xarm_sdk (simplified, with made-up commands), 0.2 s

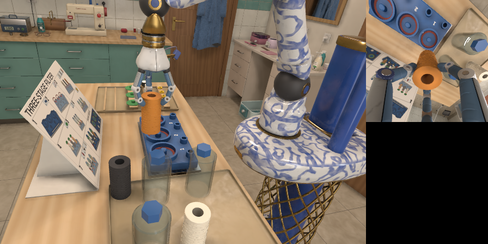R 530 4 257, 0 1 -100, -4 100 1, 48, tips 0 -32 146, 27 16 146, -29 16 146. Base. Camera 644 649 552, -28 -83 -49, -96 27 9
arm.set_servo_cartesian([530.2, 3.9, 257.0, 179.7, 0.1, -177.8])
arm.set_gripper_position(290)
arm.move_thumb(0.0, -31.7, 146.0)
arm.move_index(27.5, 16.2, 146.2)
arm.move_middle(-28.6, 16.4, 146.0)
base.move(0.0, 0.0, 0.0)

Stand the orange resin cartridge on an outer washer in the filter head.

arm.set_servo_cartesian([515.7, -57.2, 240.8, 180.1, 0.0, -177.9])
arm.set_gripper_position(200)
arm.move_thumb(0.0, -19.7, 141.5)
arm.move_index(11.7, 7.2, 139.7)
arm.move_middle(-12.2, 7.3, 140.1)
base.move(0.0, 0.1, 0.0)
